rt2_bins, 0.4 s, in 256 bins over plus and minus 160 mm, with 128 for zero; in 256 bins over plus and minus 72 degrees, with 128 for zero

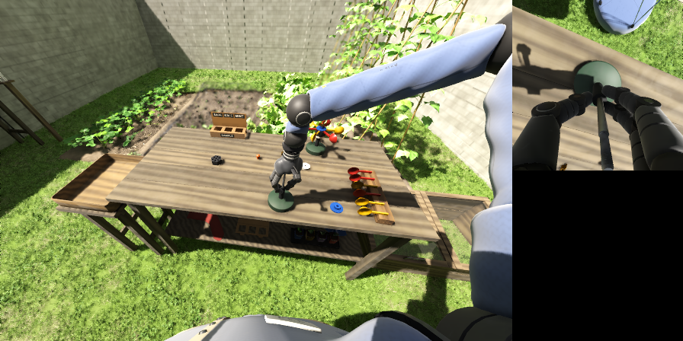R 622 -153 929, 1 4 -100, -12 99 3, 13, tips 0 -18 176, 15 16 178, -15 17 178. Base. Camera 138 -10 1509, 72 -3 -70, -5 -100 0

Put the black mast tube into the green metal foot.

0 128 128 128 128 128 128 200 128 119 128 128 137 128 128 136 128 128 128 128
